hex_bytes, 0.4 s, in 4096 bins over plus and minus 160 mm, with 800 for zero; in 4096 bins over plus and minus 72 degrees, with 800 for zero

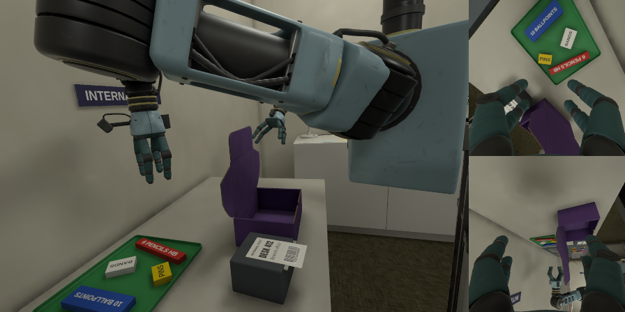R 133 145 997, -45 70 -55, 77 0 -64, 112, tips 19 -66 131, 19 66 131, -19 66 131, -19 -66 131. L -190 125 505, 1 100 0, -51 1 86, 58, tips 19 38 131, 19 -36 131, -19 -36 131, -19 37 131. Base. Camera 382, -2 20 98, 100 9 0

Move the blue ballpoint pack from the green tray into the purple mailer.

7FB802802800800800000800800800800800800800800800800800800B3C774B317FD7FA9CA6C4800800800800800800800800800800800800800800800
